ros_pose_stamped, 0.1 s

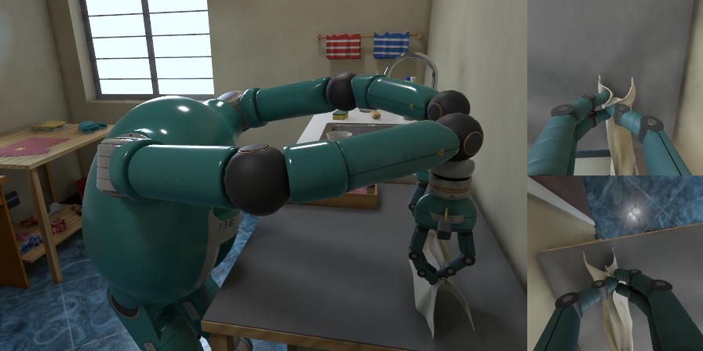R 601 -167 121, 0 0 -100, -100 0 0, 0, tips 0 -6 143, 12 6 145, -12 7 145. L 597 17 125, 0 1 -100, 100 0 0, 0, tips 0 -5 142, 12 -15 146, -12 -12 143. Base. Camera 555 -816 524, -35 87 -35, 93 36 -4
right_pose: {position: {x: 0.6010, y: -0.1666, z: 0.1211}, orientation: {x: 0.708, y: -0.706, z: -0.003, w: 0.000}}
right_gripper: {position: 0.0000}
right_thumb: {thumb_x: 0.0000, thumb_y: -0.0059, thumb_z: 0.1426}
right_index: {index_x: 0.0115, index_y: 0.0063, index_z: 0.1447}
right_middle: {middle_x: -0.0115, middle_y: 0.0071, middle_z: 0.1449}
left_pose: {position: {x: 0.5971, y: 0.0173, z: 0.1255}, orientation: {x: -0.708, y: -0.707, z: -0.003, w: 0.005}}
left_gripper: {position: 0.0000}
left_thumb: {thumb_x: 0.0000, thumb_y: -0.0047, thumb_z: 0.1422}
left_index: {index_x: 0.0115, index_y: -0.0150, index_z: 0.1462}
left_middle: {middle_x: -0.0115, middle_y: -0.0119, middle_z: 0.1427}
base: {forward: 0.0000, left: 0.0000, turn_left: 0.000}

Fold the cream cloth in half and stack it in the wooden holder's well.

right_pose: {position: {x: 0.5905, y: -0.1631, z: 0.1322}, orientation: {x: 0.694, y: -0.720, z: -0.004, w: 0.001}}
right_thumb: {thumb_x: 0.0000, thumb_y: 0.0088, thumb_z: 0.1347}
right_index: {index_x: 0.0115, index_y: -0.0057, index_z: 0.1387}
right_middle: {middle_x: -0.0115, middle_y: -0.0047, middle_z: 0.1390}
left_pose: {position: {x: 0.5941, y: 0.0209, z: 0.1367}, orientation: {x: -0.721, y: -0.693, z: -0.003, w: 0.004}}
left_thumb: {thumb_x: 0.0000, thumb_y: -0.0182, thumb_z: 0.1336}
left_index: {index_x: 0.0115, index_y: 0.0029, index_z: 0.1392}
left_middle: {middle_x: -0.0115, middle_y: -0.0091, middle_z: 0.1416}
